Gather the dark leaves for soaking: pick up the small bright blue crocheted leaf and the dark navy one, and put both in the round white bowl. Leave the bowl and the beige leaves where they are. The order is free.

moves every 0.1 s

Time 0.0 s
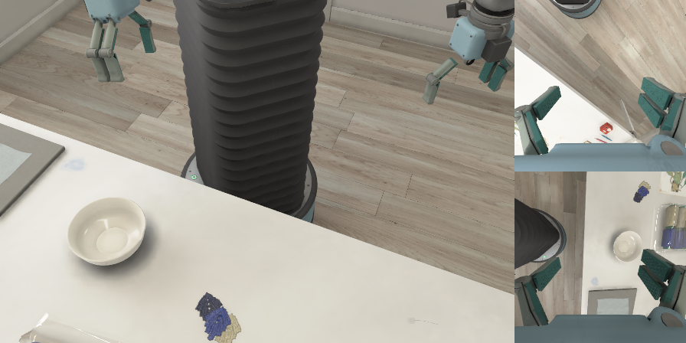C550 R444632422514596474468479408120e386557464 L591642416500600500593500536120e570604469

hold
R500502500 L500502500
R500507500e500507500 L500507500e500507500
R500513500e500514501 L500513500e500514500
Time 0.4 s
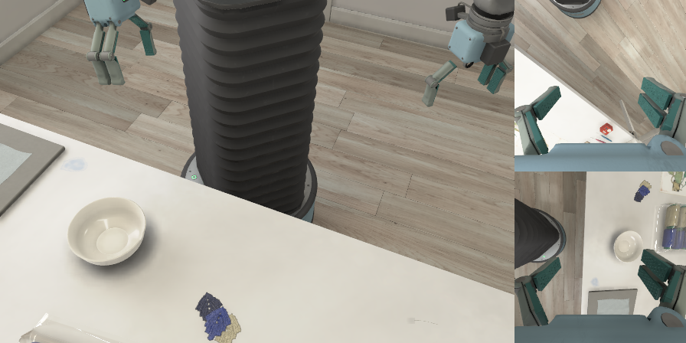C550 R444634422514596474468479408120e386559464 L591644416500600500593500536120e570605469

R500519501e500520501 L500519500e500520500
R500523500e500523499 L500523500e500523500
R500526500e500524498 L500526500e500524501
R500523500e500522499 L500523500e500522500
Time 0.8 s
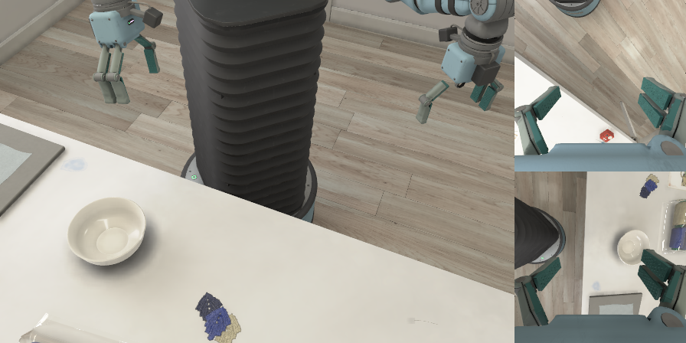C550 R444643422514596474468479408120e386569463 L591654416500600500593500536120e570614469

R500520500e500520500 L500521500e500521500
R500520501e500520500 L500520501e500521500
R500519501e500519500 L500518501e500520500
R500518500e500519500 L500518500e500519500
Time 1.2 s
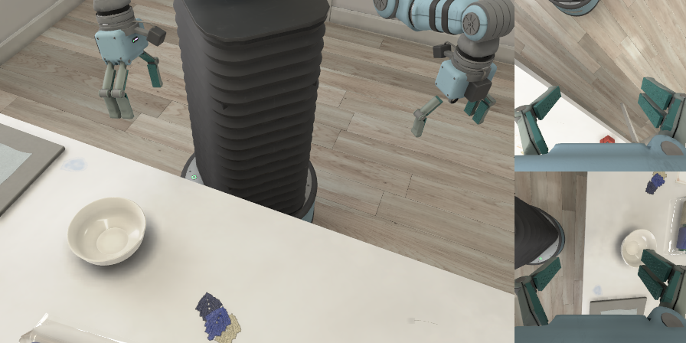C550 R444653422514596474468479408120e386577463 L591664416500600500593500536120e570623470

R500519500e500519500 L500519500e500519500
R500519500e500518500 L500518500e500519500
R500518500e500518500 L500518500e500519500
R500518501e500519501 L500519500e500519500
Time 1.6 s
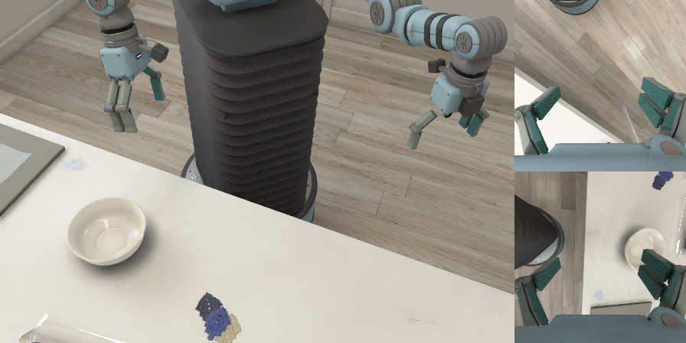C550 R444662422514596474468479408120e386586463 L591672416500600500593500536120e570632470

R500519501e500520500 L500520500e500520500
R500518500e500519501 L500518500e500519500
R500513500e501516502 L500513500e500517499
R500507500 L500507501
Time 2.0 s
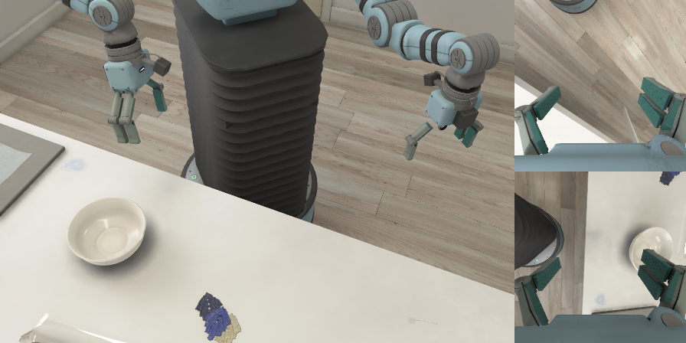C550 R444669422514596474468479408120e386594464 L591679416500600500593500536120e570640469

hold
hold
hold
hold
hold
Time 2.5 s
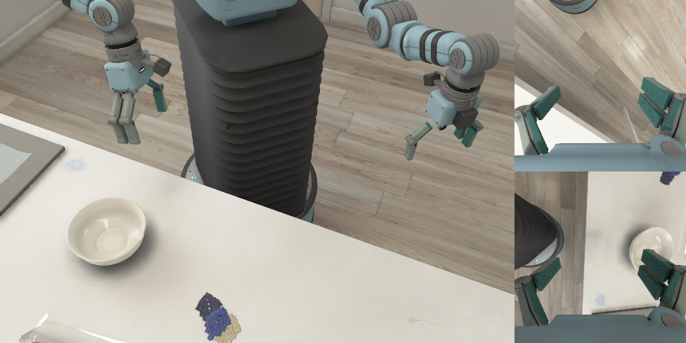C550 R444669422514596474468479408120e386595464 L591679416500600500593500536120e570641469

R503503503502501498500
R508507510506504494500
R516511518512507488500
R525513526519511482500
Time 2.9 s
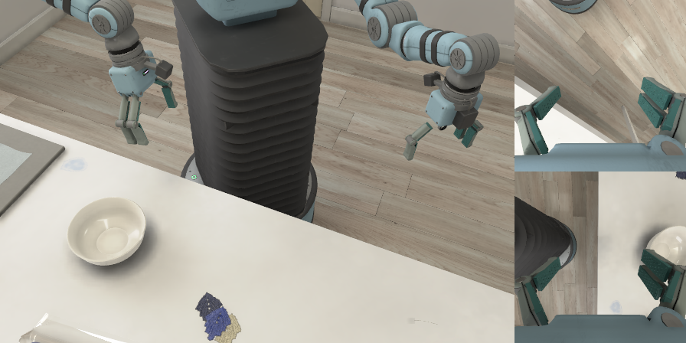C550 R449672428525596485459496409120e384599463 L591679416500600500593500536120e570641469

R533511533525515477500
R541505538531518473500
R549496540538521468500 L500500500
R553483536544524465500
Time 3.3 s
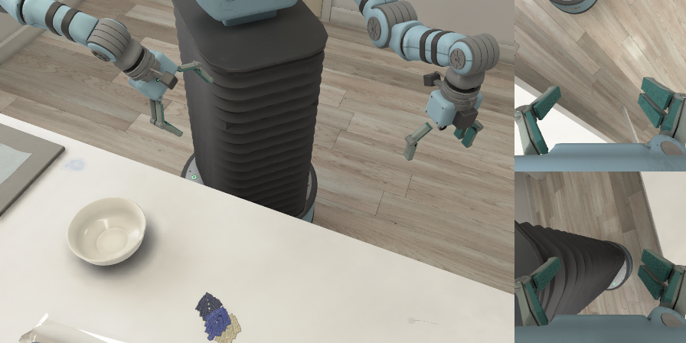C550 R468673444563576517446558439120e381615463 L591679416500600500593500536120e570641469

R552468526549526462500
R548451494550531456500
R532432423536545449500
R499421359521559448500
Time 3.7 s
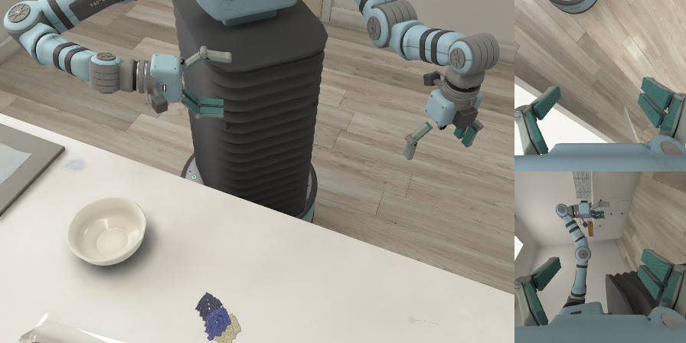C550 R484648426600508494493599509120e381642469 L591679416500600500593500536120e570641469

R458429338516564451500
R425450347521563451500
R406482364529559451500
R409520388537551452500
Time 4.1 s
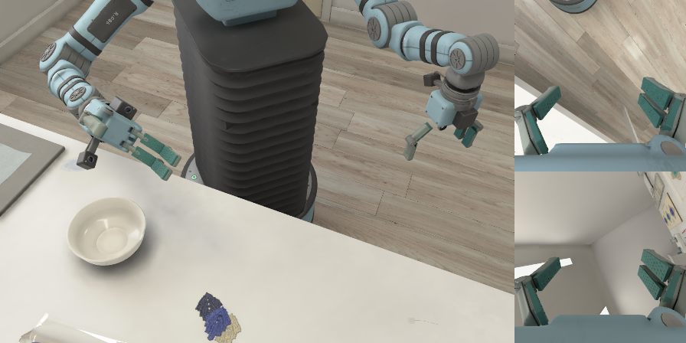C550 R451632363548471417569571515120e394661464 L591679416500600500593500536120e570641469

R434552417541541455500
R465574439545531458500
R499583462546521462500
R529580482545511468500
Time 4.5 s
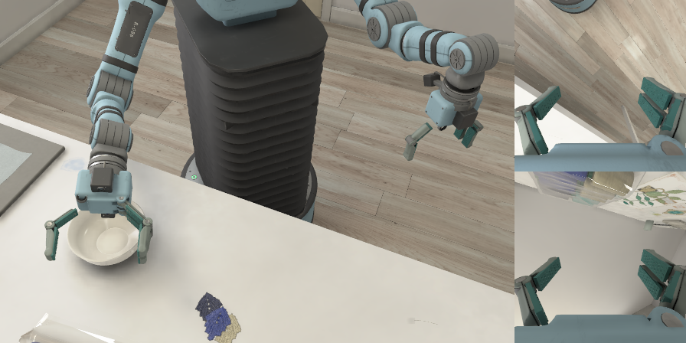C550 R441663339507519402599509509120e419672452 L591679416500600500593500536120e570641469

R550567498542503474500
R560551509537498479500
R561536515531494483500
R552522517524493488500
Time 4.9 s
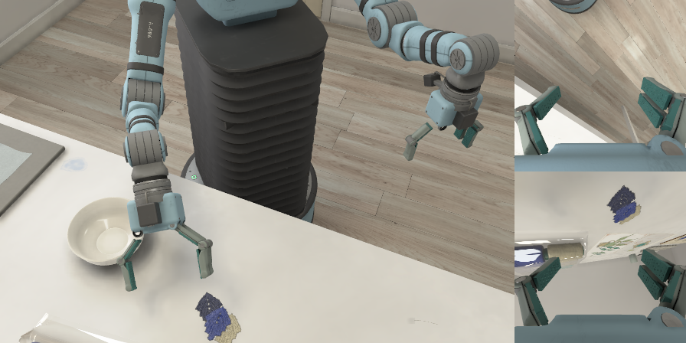C550 R466684343522559422597476508120e438671443 L591679416500600500593500536120e570641469

R541513516518493491500
R525506511512495494500
R511502505
hold
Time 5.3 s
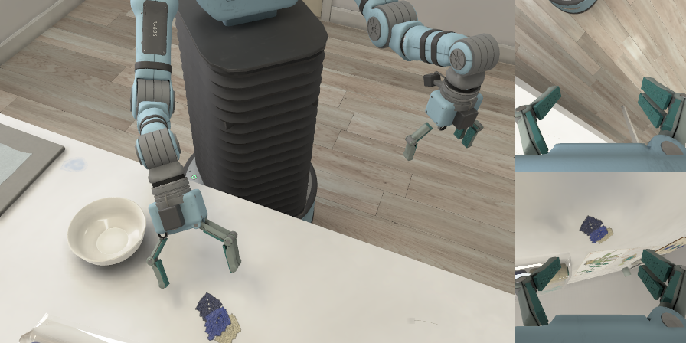C550 R475687347530568433594468509120e444668441 L591679416500600500593500536120e570641469

R500500500501499500500
hold
R500499500500500500460
R501502499500500500460
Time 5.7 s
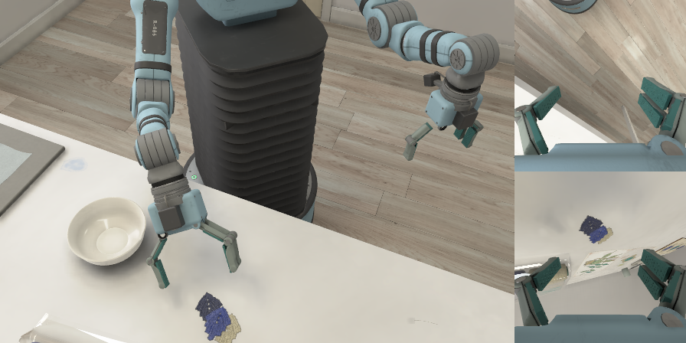C550 R475687347530568433594468510118e444668440 L591679416500600500593500536120e570641469

R503507496500501501460
R504509494500501501460
R504509493499501501460
R504509493499501501460
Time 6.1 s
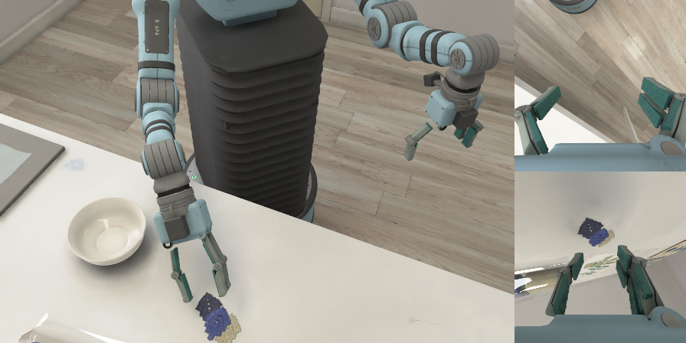C550 R477691344528568433595469509052e447667439 L591679416500600500593500536120e570641469

R504509494499501501467
R504509494
R504509494500501501500
R504510494
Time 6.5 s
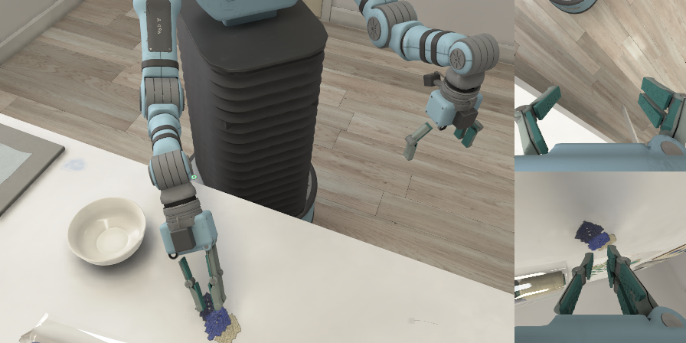C550 R479695341527569432595471508023e450665438 L591679416500600500593500536120e570641469

R504510495499501501500
R503510496
R502509497
R501509499
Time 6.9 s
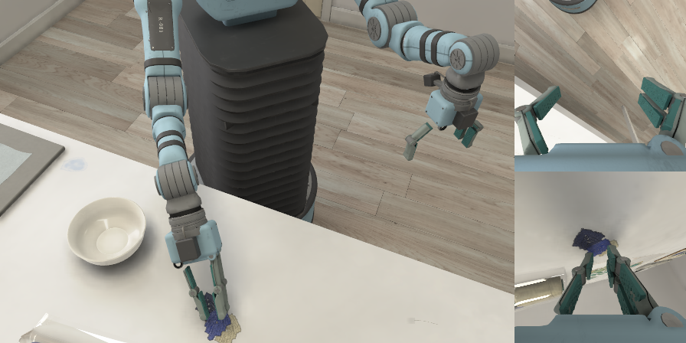C550 R480699339526568432596471507023e452663437 L591679416500600500593500536120e570641469

R501509500
R500507500
hold
hold
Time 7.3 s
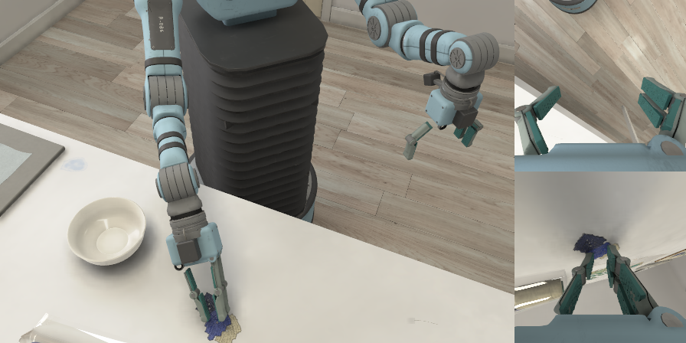C550 R480701339525568431596472507022e452664437 L591679416500600500593500536120e570641469

hold
R500504500502503498500
R500503500503505495493
R500503500503506493500
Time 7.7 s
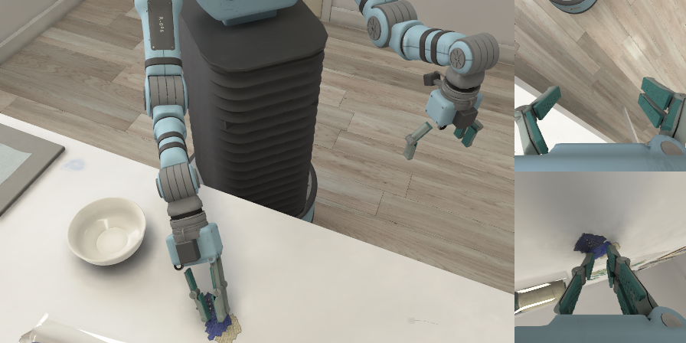C550 R480701339525568431594467502019e453663437 L591679416500600500593500536120e570641469

R499504500503506493490
R499503500503505495492
R499503500502504496494
R499502500502503497500
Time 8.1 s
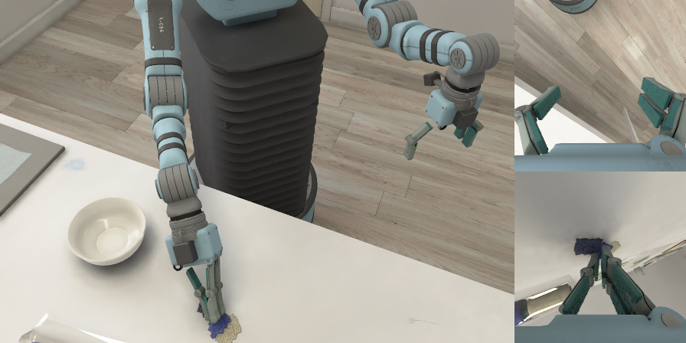C550 R479701339526568431591460495003e452663437 L591679416500600500593500536120e570641469

R499501500502502498495
R499497500
R499490500
R500481500
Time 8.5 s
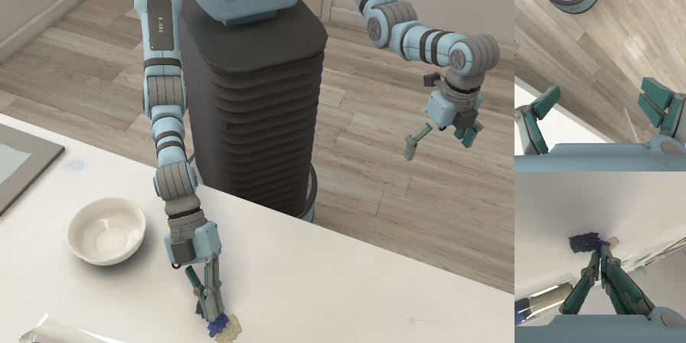C550 R479698339525569432591459493002e452663437 L591679416500600500593500536120e570641469

R500474500
R500474500
R500478500
R500488500
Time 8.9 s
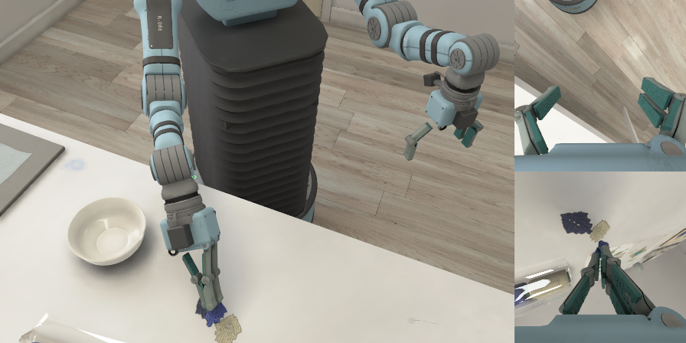C550 R479688339525569432591459493002e452661436 L591679416500600500593500536120e570641469

R500496500
hold
hold
hold
R488496508501501501500
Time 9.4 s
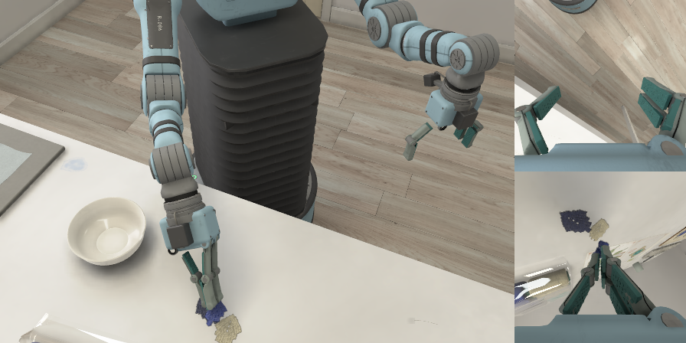C550 R479688339525569432591459493002e452661436 L591679416500600500593500536120e570641469

R476491517502502502500
R468488524502503503500
R463487527503504503500
R460486529504504503500
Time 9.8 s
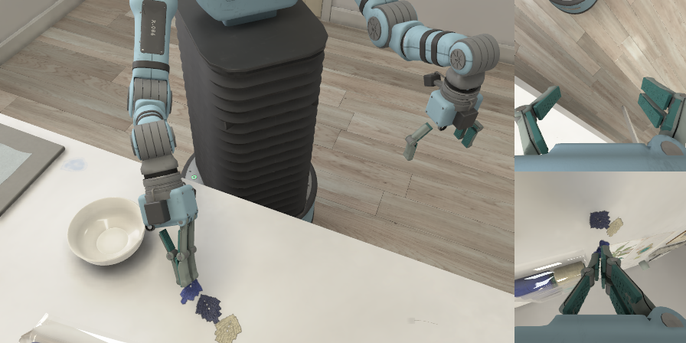C550 R466683349520571432592463488002e441668440 L591679416500600500593500536120e570641469

R461486528504503504500
R461488529505504504500
R460491529505504504500
R459493529504504504500
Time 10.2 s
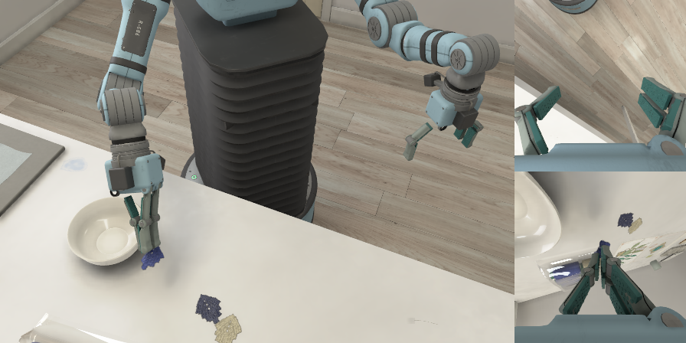C550 R449677362512575435593468481002e424668445 L591679416500600500593500536120e571641469

R459497529505504504500
R459502530505504504500
R461508528505504504500
R469517522504503503500
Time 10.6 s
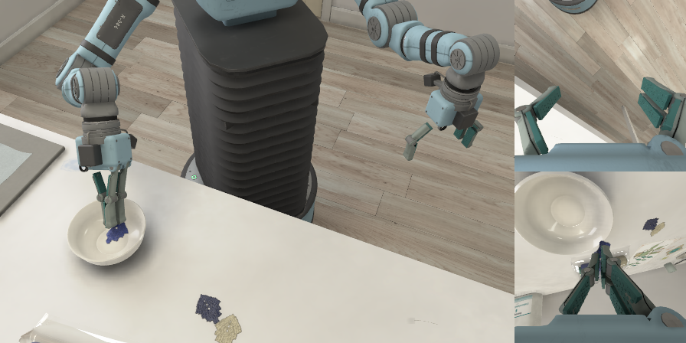C550 R432678374504579438593475474002e403662454 L591679416500600500593500536120e570641469

R479525515503502502500
R488530509502502501500
R494531505
R498527503
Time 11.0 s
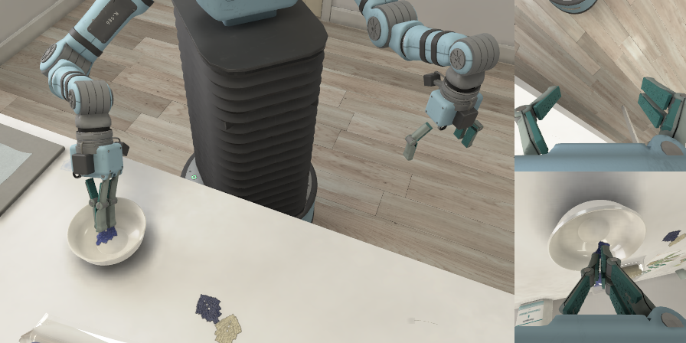C550 R426690378502580440593477471002e395661462 L591679416500600500593500536120e570641469

R499520502501500501500
R499511501
R500504500500500500525
hold
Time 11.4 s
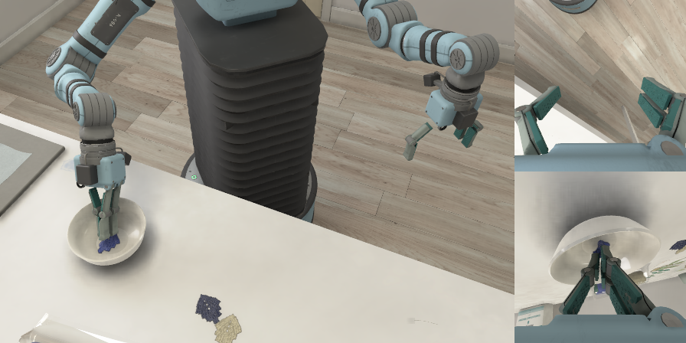C550 R425696379501581441593478471005e397664464 L591679416500600500593500536120e570641469

R500500501
hold
hold
hold
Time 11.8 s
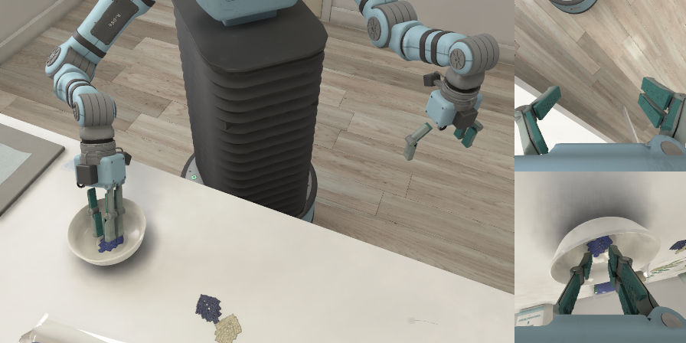C550 R425696379501581441593478471027e396664464 L591679416500600500593500536120e570641469

R500489503
R501476505
R507466503499500500500
R516462498
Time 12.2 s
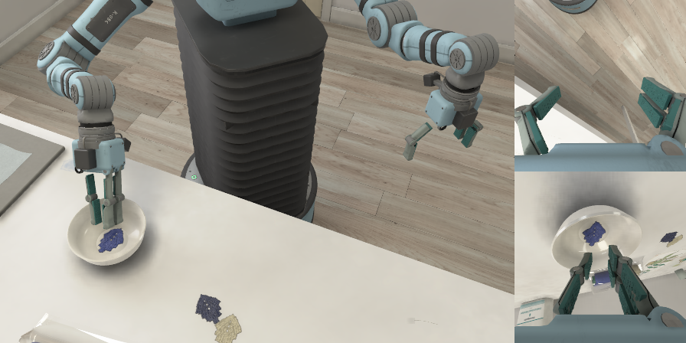C550 R427687380501580440593477471027e394660462 L591679416500600500593500536120e570641469

R528473488497499500500
R539488478495498499500
R545497474495497499500
R547501473495497499500
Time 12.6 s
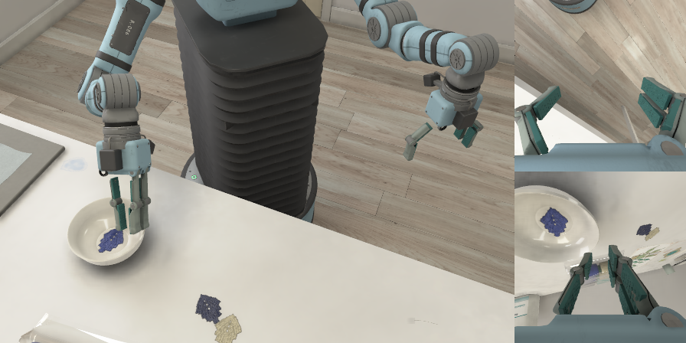C550 R444680371504577436594475476027e415670452 L591679416500600500593500536120e570641469

R546503473494498499500
R545505474494498499500
R545507475494498499500
R543508476494498499500
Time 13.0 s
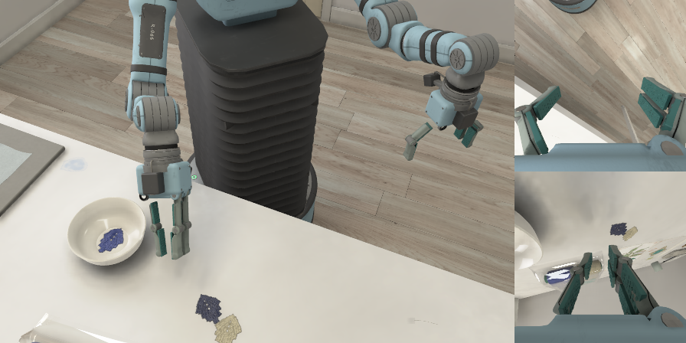C550 R463683359507572431594472480027e439674447 L591679416500600500593500536120e570641469

R538508478494498499500
R531506482495498499500
R518503491
R507501498
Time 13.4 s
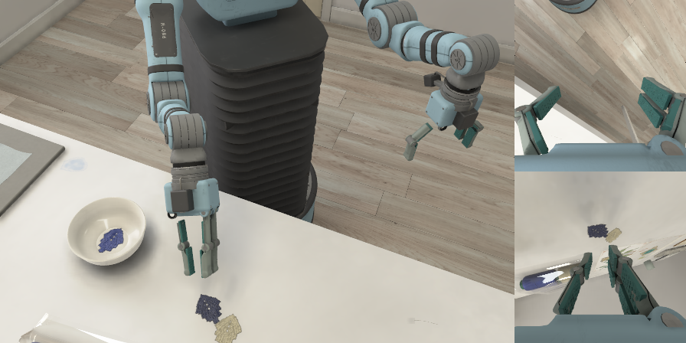C550 R474686353509569428594470483027e452673445 L591679416500600500593500536120e570641469

hold
hold
hold
R501506494
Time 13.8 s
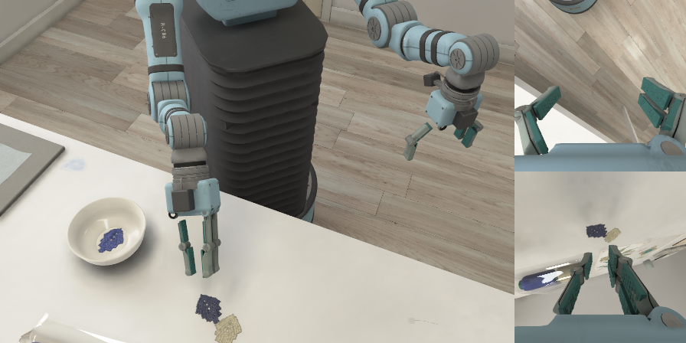C550 R475686353509568428594470484027e452673446 L591679416500600500593500536120e570641469

R502514487
R502518483
R502521482
R503519485
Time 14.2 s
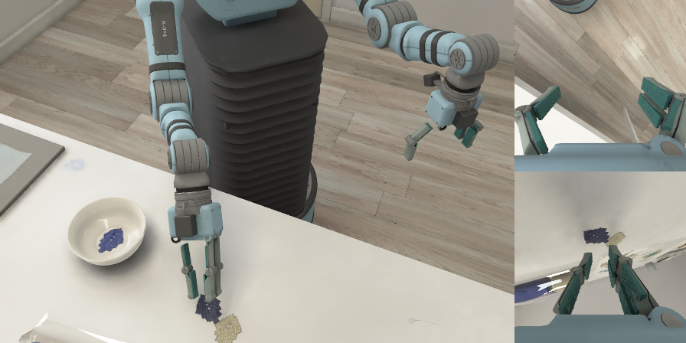C550 R476695345509569428594470483027e454670443 L591679416500600500593500536120e570641469

R502516490
R501512494
R500509497
R500508499
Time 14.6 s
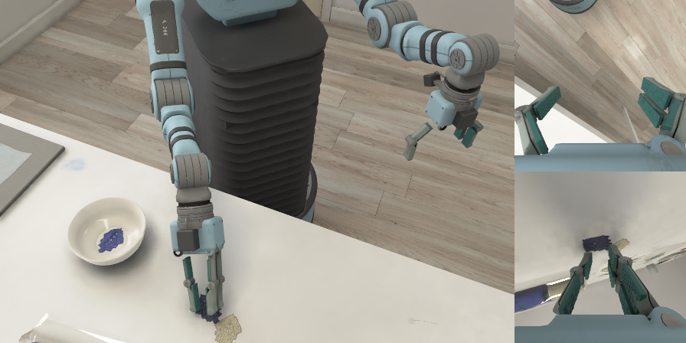C550 R476700342509568428594470484027e455668441 L591679416500600500593500536120e570641469

R500508500
R500505500
hold
hold
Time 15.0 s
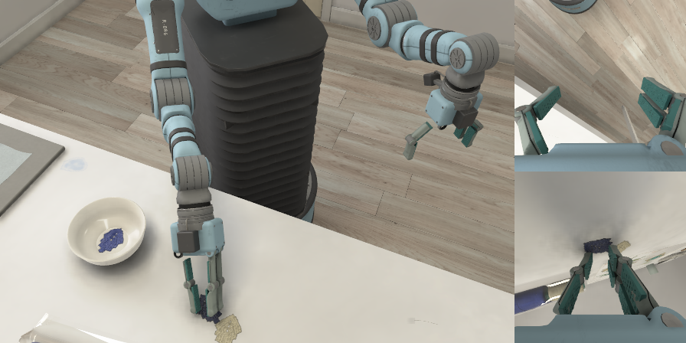C550 R476701342509568427594470484026e455668442 L591679416500600500593500536120e570641469

R500503500501502498500
R500503500501504495496
R500503500501505494500
R499504500502506493493
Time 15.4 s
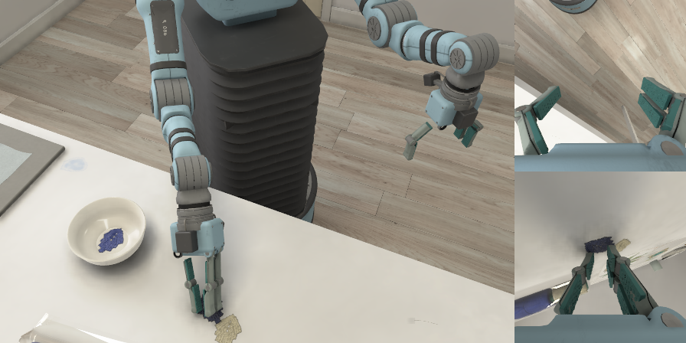C550 R476701342509568427591464478020e455669442 L591679416500600500593500536120e570641469

R498504500502507492493
R498503500502508492491
R499503500502506493492
R500502500501504495500
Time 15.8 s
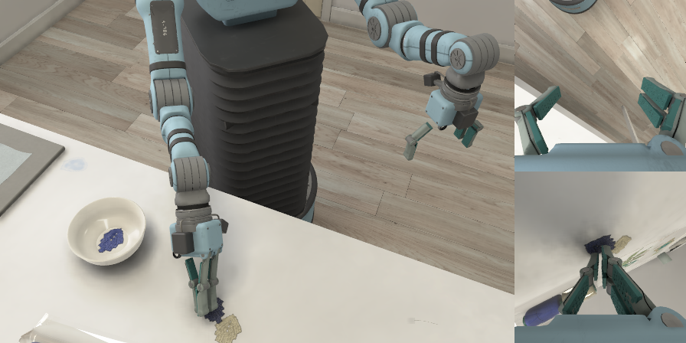C550 R475701342510568428584455469004e454669442 L591679416500600500593500536120e570641469

R499502500501503497495
R499501500501503498500
R499497500
R499490500500500499500
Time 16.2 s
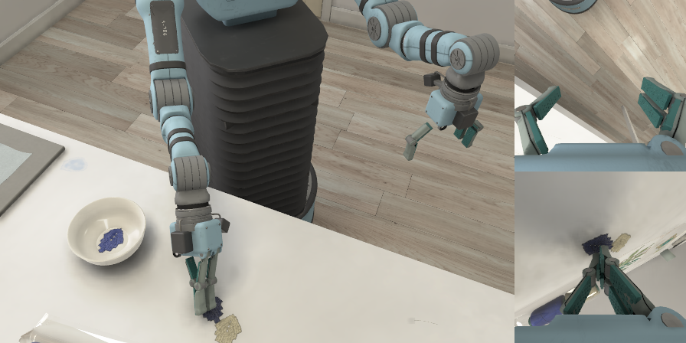C550 R475700342509569428581453466000e454668441 L591679416500600500593500536120e570641469

R499480500
R500475500500500500500
R500474500
R500479500
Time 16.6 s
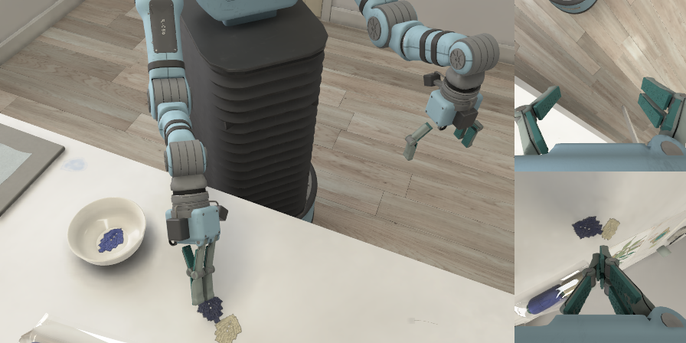C550 R475690342510568428581452466000e454667440 L591679416500600500593500536120e570641469

R500488500
hold
hold
hold
R502507501500500505522
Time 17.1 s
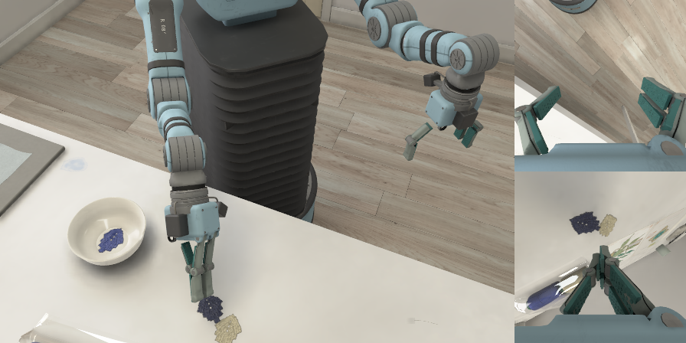C550 R475688342510568428581453466000e454666439 L591679416500600500593500536120e570641469

R503516502500501509500
R503520503499501511500
R503520503499501511500
R502517503500501507500
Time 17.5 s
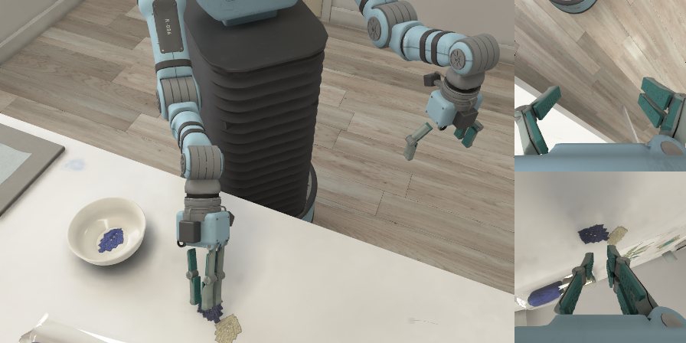C550 R476696343499568427587465465022e459667441 L591679416500600500593500536120e570641469

R501513502
R500510501500500501500
R500509501
R500506501
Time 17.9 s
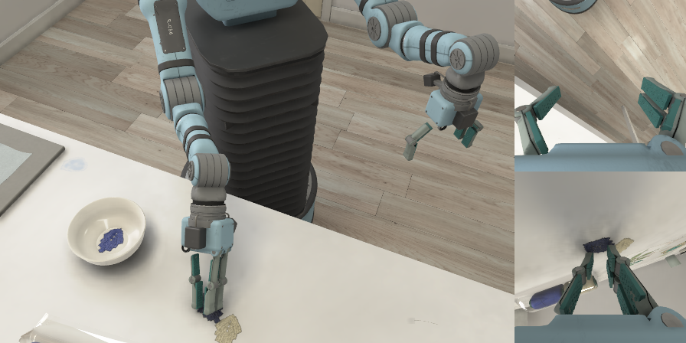C550 R476701343496568427588467465022e460668442 L591679416500600500593500536120e570641469

hold
hold
hold
R500504500500503496500
